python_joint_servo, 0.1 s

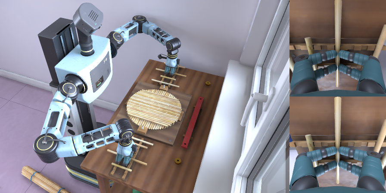R joints 61 77 -63 122 84 -93 -46, 392 -306 -8, 0 0 -100, 0 100 0, 1, tips 19 -8 109, 19 9 109, -19 9 109, -19 -9 109. L joints 53 85 -55 117 86 -89 -59, 393 373 -8, 1 0 -100, 0 100 0, 1, tips 19 8 108, 19 -9 108, -19 -9 108, -19 8 108. Torso joints 543. Base. Camera 711 -888 1048, -26 66 -70, 93 37 1
right.servo_j([1.064, 1.337, -1.094, 2.136, 1.464, -1.618, -0.803])
right.gripper.move(0.001)
right.move_thumb(0.019, -0.008, 0.109)
right.move_index(0.019, 0.009, 0.109)
right.move_middle(-0.019, 0.009, 0.109)
right.move_ring(-0.019, -0.009, 0.109)
left.servo_j([0.918, 1.484, -0.959, 2.049, 1.505, -1.554, -1.024])
left.gripper.move(0.001)
left.move_thumb(0.019, 0.008, 0.108)
left.move_index(0.019, -0.009, 0.108)
left.move_middle(-0.019, -0.009, 0.108)
left.move_ring(-0.019, 0.008, 0.108)
torso.move(0.543)
base.move(0.000, 0.000, 0.000)

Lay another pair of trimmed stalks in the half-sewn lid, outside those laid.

right.servo_j([1.079, 1.337, -1.081, 2.141, 1.481, -1.639, -0.799])
right.gripper.move(0.000)
right.move_thumb(0.019, -0.006, 0.107)
right.move_index(0.019, 0.005, 0.106)
right.move_middle(-0.019, 0.005, 0.106)
right.move_ring(-0.019, -0.006, 0.107)
left.servo_j([0.934, 1.482, -0.945, 2.050, 1.520, -1.588, -1.021])
left.gripper.move(0.000)
left.move_thumb(0.019, 0.006, 0.107)
left.move_index(0.019, -0.005, 0.106)
left.move_middle(-0.019, -0.005, 0.106)
left.move_ring(-0.019, 0.006, 0.107)
